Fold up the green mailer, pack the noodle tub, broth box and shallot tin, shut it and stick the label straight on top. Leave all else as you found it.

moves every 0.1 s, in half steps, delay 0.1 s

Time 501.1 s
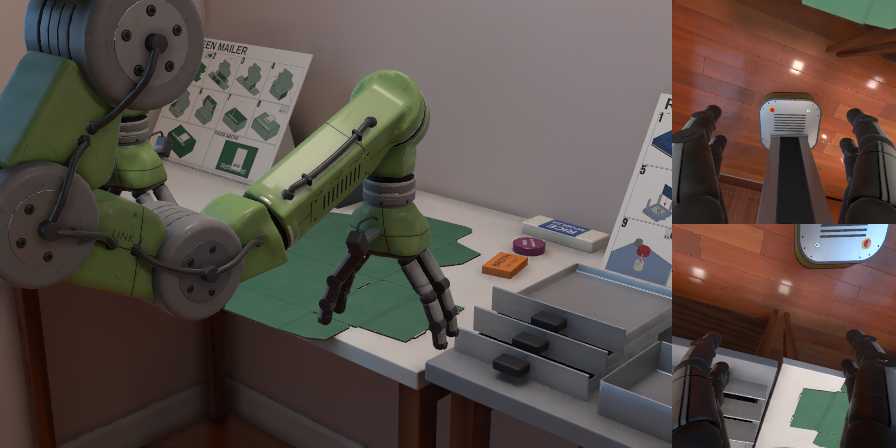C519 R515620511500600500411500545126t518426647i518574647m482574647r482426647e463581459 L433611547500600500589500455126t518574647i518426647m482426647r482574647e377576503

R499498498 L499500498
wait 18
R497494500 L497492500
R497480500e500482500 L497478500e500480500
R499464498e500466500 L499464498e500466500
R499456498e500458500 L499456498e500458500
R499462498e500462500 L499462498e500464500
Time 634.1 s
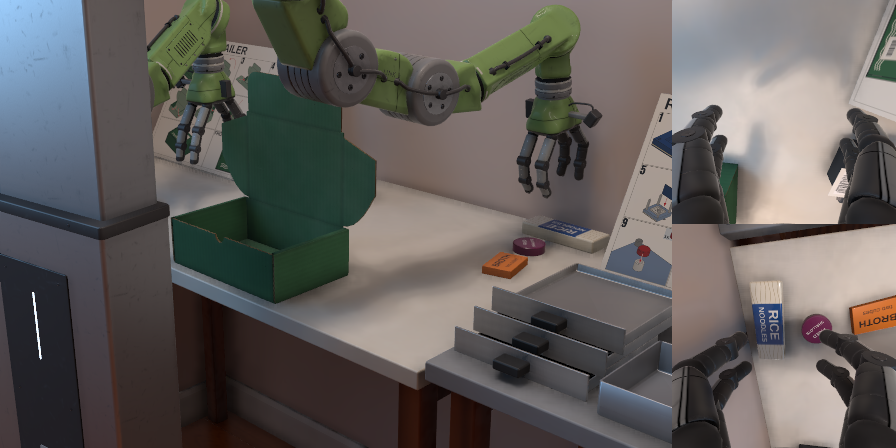C519 R592617647509599508427512432075t519454647i518545647m482545646r482454646e528567592 L440617704502600502558497581126t519574647i518427647m482426647r482574646e410577633

hold
hold
hold
hold
hold
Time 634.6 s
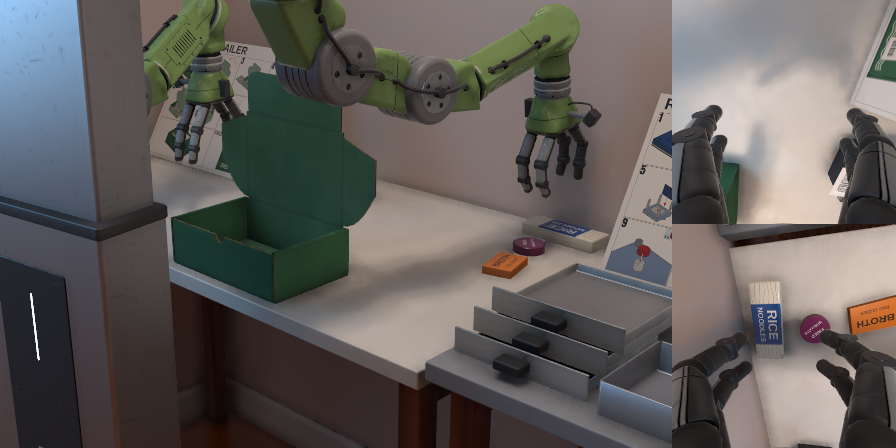C519 R592617647509599508427512433075t519454647i518545647m482545646r482454646e528567593 L439617704502600502558497581126t519574647i518427647m482426647r482574646e410577634

hold
R501500499i500499500m500499500r500501500
R518520510t500501500
R534542523t500505500i500493500m500493500r500508500
R535560524500498500500t500502500i500498500m500498500r500502500
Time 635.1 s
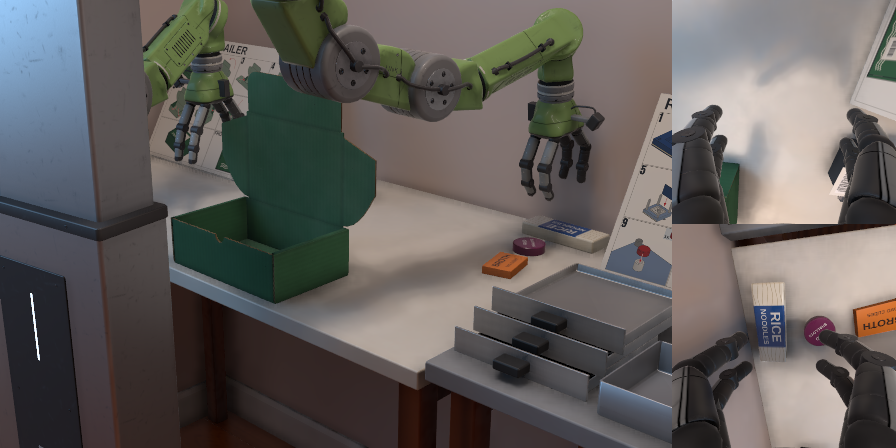C519 R596621649509599508427512432072t519456647i518544647m482543646r482456646e531564595 L439617703502600502558497581126t519574647i518427647m482426647r482574646e410577634

R525568520t500503500i500496500m500496500r500504500
R514572511i500501500m500501500r500499500
R504570504i500501500
R499552499i500501500m500501500
R496530499t500503500i500497500m500497500r500503500
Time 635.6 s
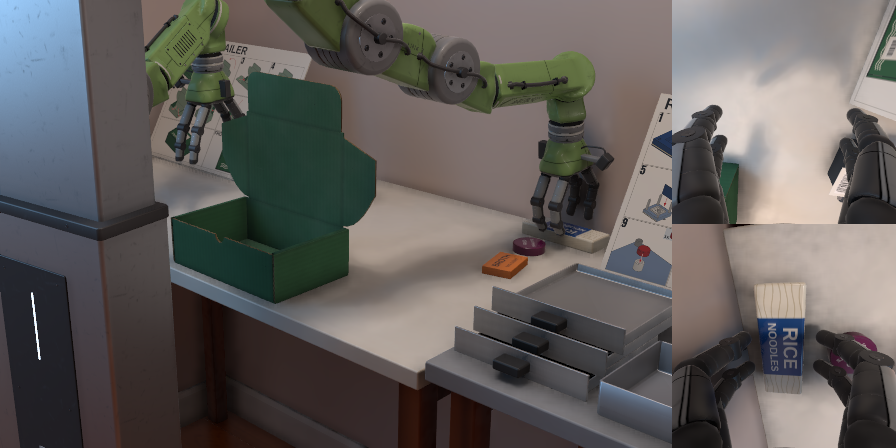C519 R600638652508599507428511432067t519458647i518542647m482541646r482458646e536560599 L439617703502600502558497581126t519574647i518427647m482426647r482574646e410577634

R499514499t500505500i500495500m500495500r500505500
R499510499t500505500i500495500m500495500
Rt500499500i500495500m500495500r500505500
Rt500498500i500495500m500495500r500505500
Ri500495500m500495500r500505500
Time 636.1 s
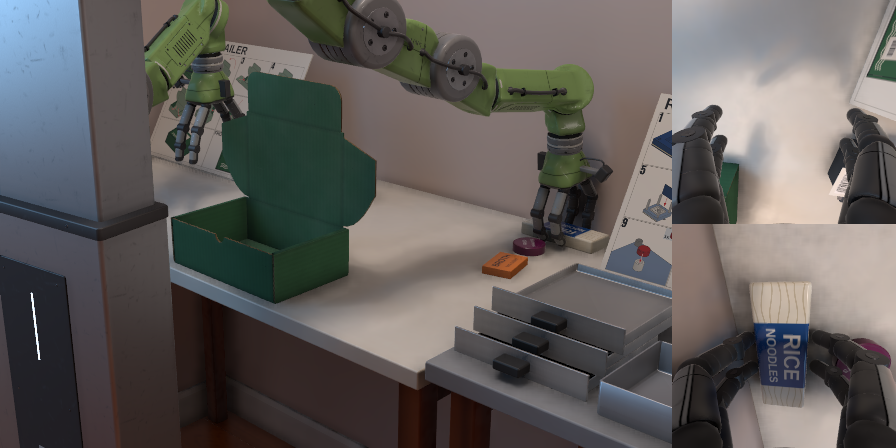C519 R600642652509599508428512432059t519461647i518536647m482535647r482463647e537560600 L439617703502600502558497581126t519574647i518427647m482426647r482574646e410577634

Ri500495500m500495500r500499500
Ri500495500m500499500
Rt500504499i500495499m500495499r500506499
Rt500510498i500488497m500488497r500516497
Rt500515497i500481495m500480495r500523495
Ri500481495m500480495r500523495
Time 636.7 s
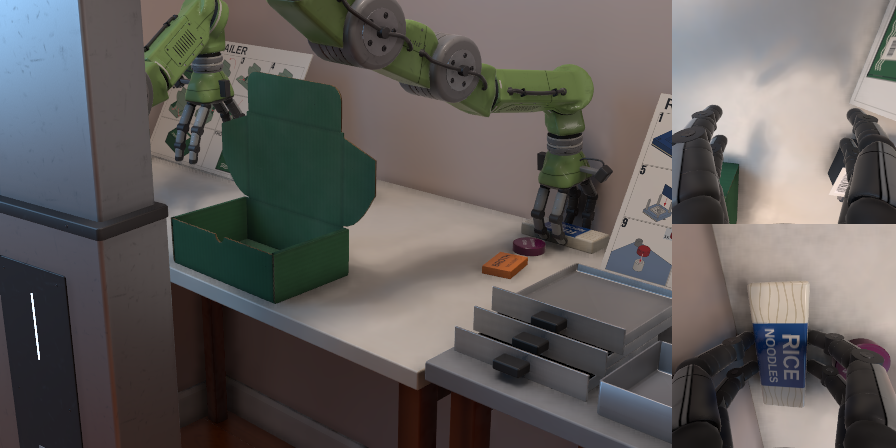C519 R600642652509599508428512432052t519463646i518531646m482532646r482464646e537560599 L439617703502600502558497581126t519574647i518427647m482426647r482574646e410577634

Rt500512498i500481495
hold
hold
R496494496
R496492496
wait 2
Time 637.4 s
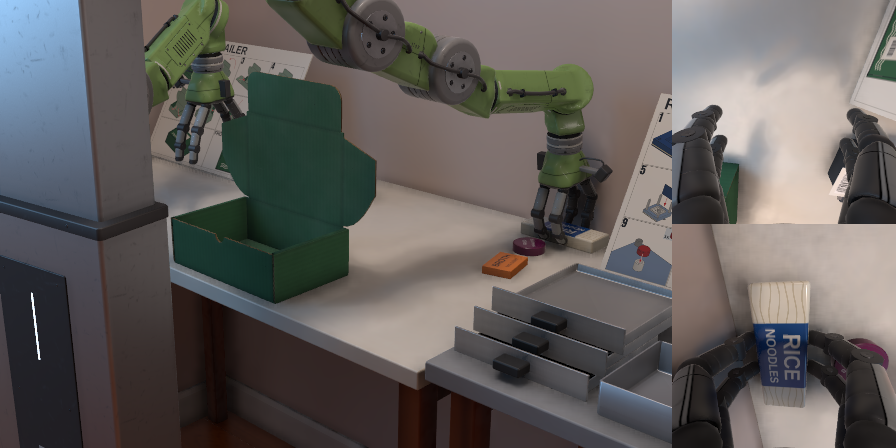C519 R600641652509599508428512432050t519464646i518531646m482531646r482465646e536561599 L439617703502600502558497581126t519574647i518427647m482426647r482574646e410577634

R496496499
hold
R496484496 L483500503
R493448493 L436498512
R486416489 L391498520
R476402481 L370498524
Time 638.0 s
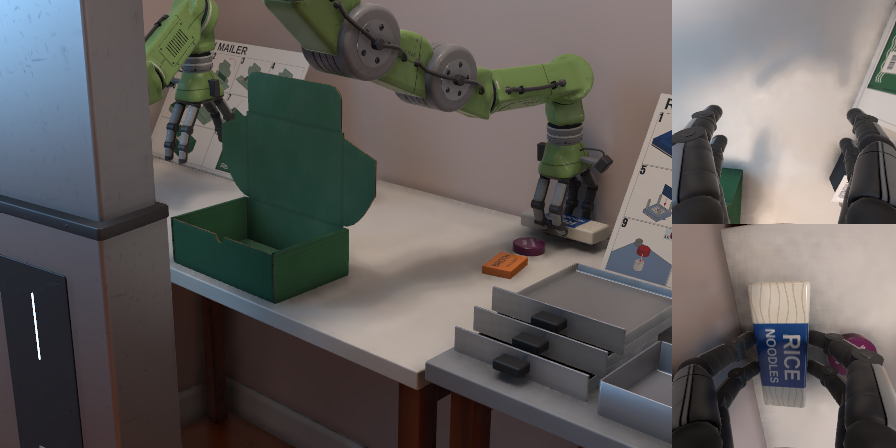C519 R599635652509599508428512432050t519465646i518531646m482531646r482465646e534563598 L431617705502600502558497581126t519574647i518427647m482426647r482574646e408577633

R466406471 L367500527
R459414464499496501500 L370500527
R454424459499492501500 L387498524
R447434451499488501500 L432498513
R440444444499486501500
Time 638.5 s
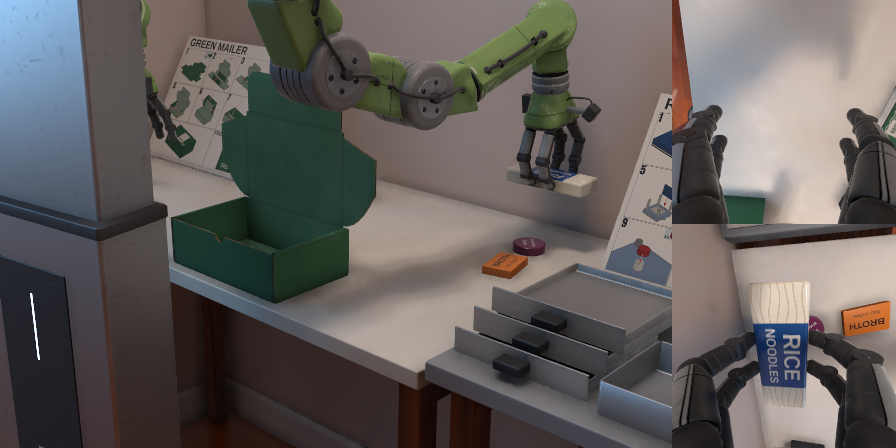C519 R589613643510599509431514429050t519465646i518531646m482531646r482465646e526568591 L400617712503600502558497581126t519574647i518427647m482426647r482574646e400575636

R436454440499484504500
R441466443499486504500
R464482466497492503500
hold
hold
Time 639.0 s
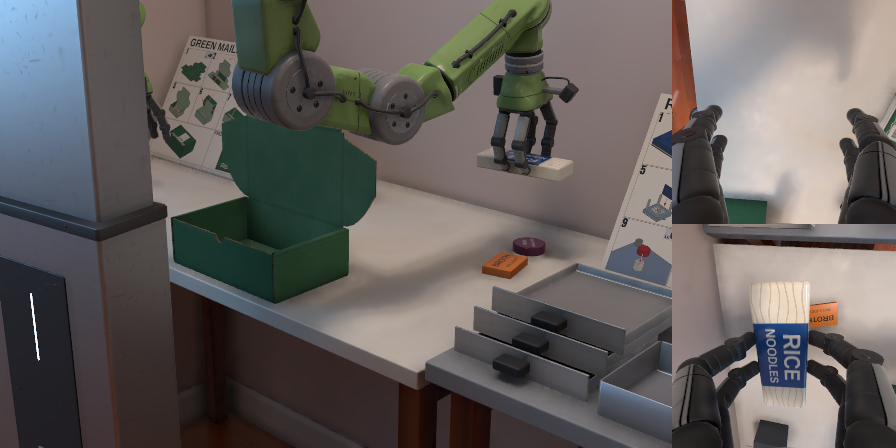C519 R576604632508599510438513422050t519465646i518531646m482531646r482465646e515571581 L399616712502600502558497581126t519574647i518427647m482426647r482574646e400575637

hold
R500498497
hold
R500498494 L497498494
hold
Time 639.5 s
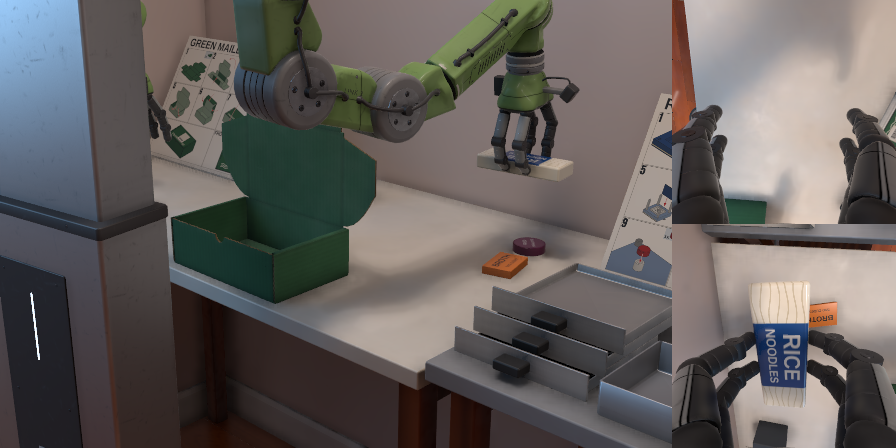C519 R577604632507599509438512422050t519465646i518531646m482531646r482465646e516570581 L399617712502600502558497581126t519574647i518427647m482426647r482574646e400575637

R500498497
hold
hold
hold
B495497496
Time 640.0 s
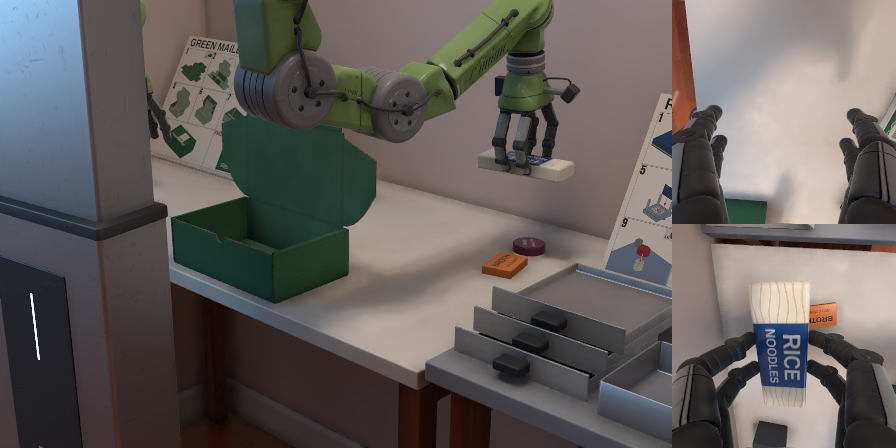C519 R577604632507599509438512422050t519465646i518531646m482531646r482465646e516570581 L399617712502600502558497581126t519574647i518427647m482426647r482574646e400575636

B484490487
B470482476
B459477468
B453474464
B453474464
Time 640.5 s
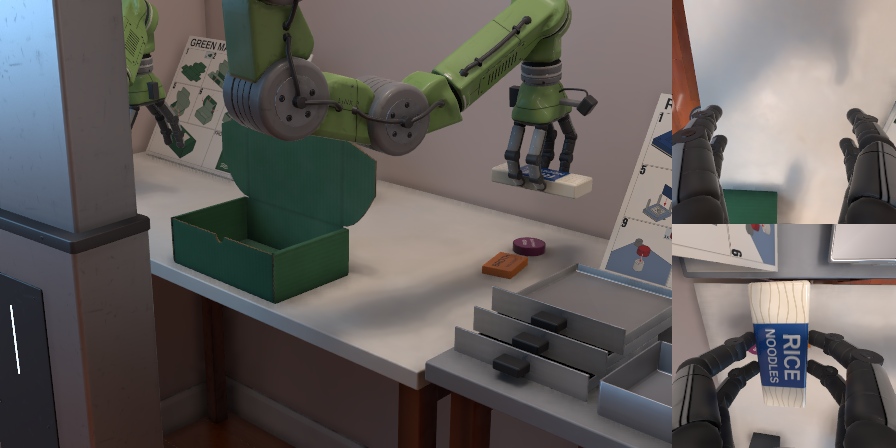C519 R580604606508599508432512427050t519465646i518531646m482531646r482465646e515570563 L408617699502600502564497577126t519574647i518427647m482426647r482574646e403575625

B460477469
B473484478
B488493490
hold
hold
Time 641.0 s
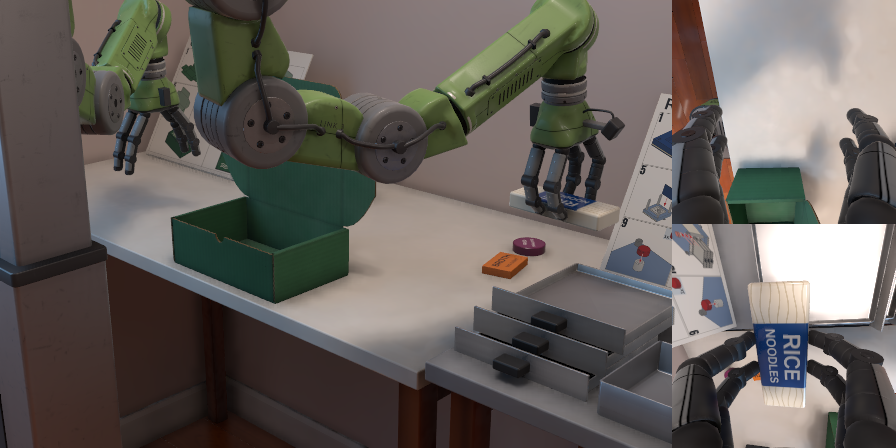C519 R580604575509599508427512433050t519465646i518531646m482531646r482465646e512570536 L417616682502600502570497571126t519574647i518427647m482426647r482574646e406575608

hold
hold
hold
hold
hold
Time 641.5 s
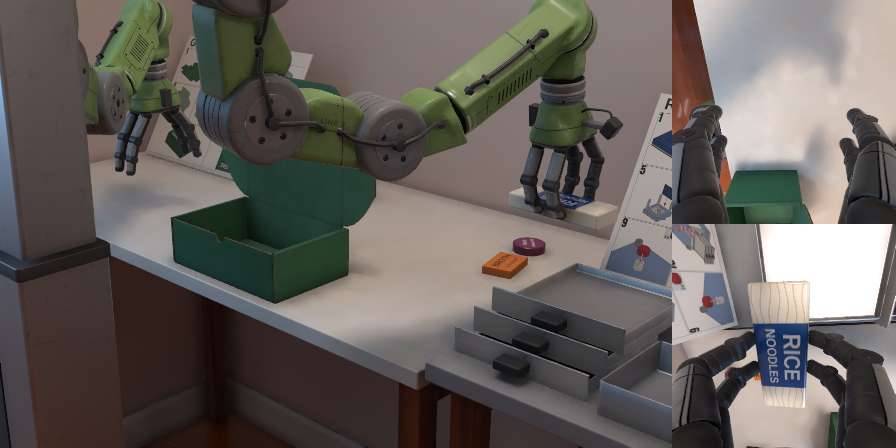C519 R580604576509599508427512433050t519465646i518531646m482531646r482465646e512570536 L416616683502600502570497571126t519574647i518427647m482426647r482574646e406575608

hold
hold
hold
R455504514
R412512531500498500500
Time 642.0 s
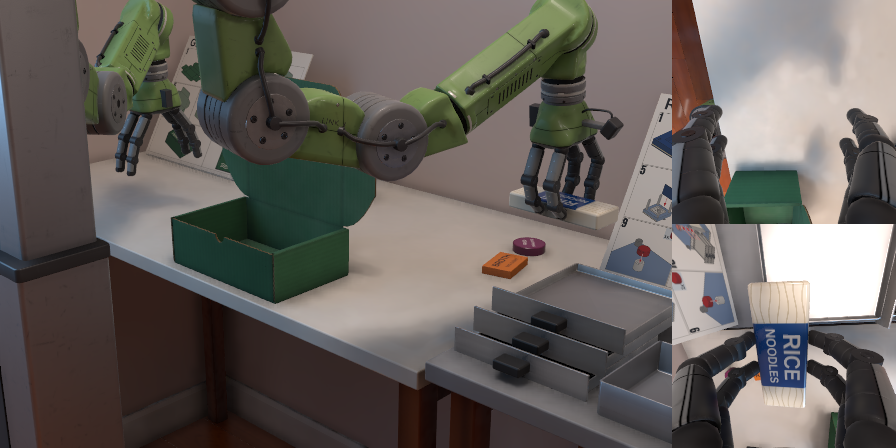C519 R578605578509599508427512433050t519465646i518531646m482531646r482465646e510571536 L417617683502600502570497571126t519574647i518427647m482426647r482574646e406575608

R390518537
R386520535500498500500
R386522529
R386522522500498503500
R388524506500496503500
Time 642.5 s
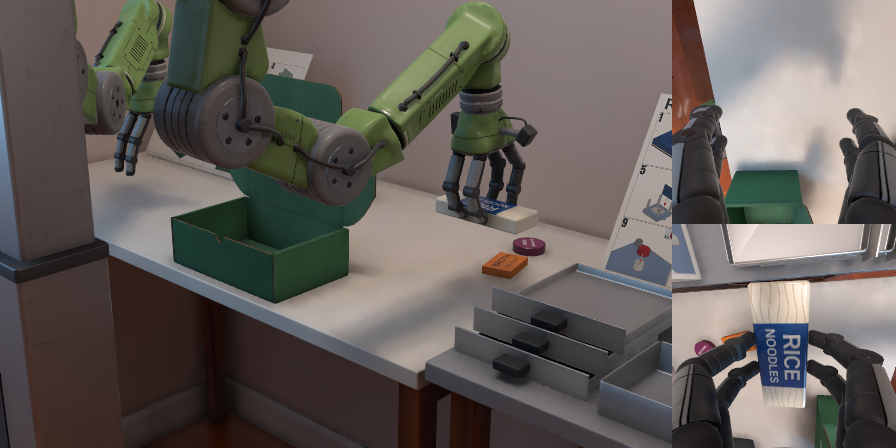C519 R548610587509599508428512431050t519465646i518531646m482531646r482465646e492579532 L416617683502600502570497571126t519574647i518427647m482426647r482574646e406575608

R390524490
R394522468502496501500
R395520454
R392516467499496502500
R388512493
